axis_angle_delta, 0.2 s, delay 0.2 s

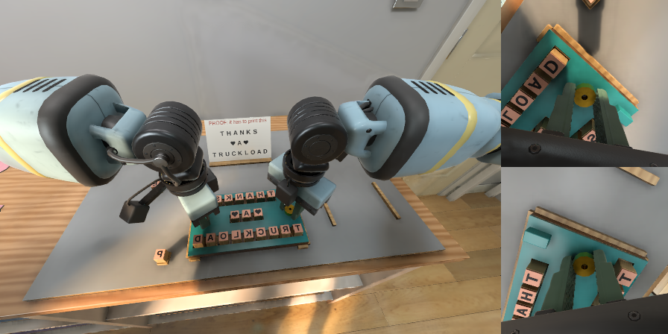R 425 -88 867, 0 0 -100, -74 -67 0, 22. L 404 104 871, -1 1 -100, 81 59 0, 22. Base. Head 0 47. Camera 219 0 1224, 68 0 -73, 0 -100 0

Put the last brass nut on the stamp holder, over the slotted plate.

right position: 0.1 0.1 -0.1; rotation: 0.02 -0.01 -1.00 17.5; gripper: 3.7
left position: 0.0 -0.1 -0.4; rotation: -0.02 -0.01 -1.00 17.3; gripper: 3.7
base: 0.0 0.0 0.0
head: -0.1 0.0
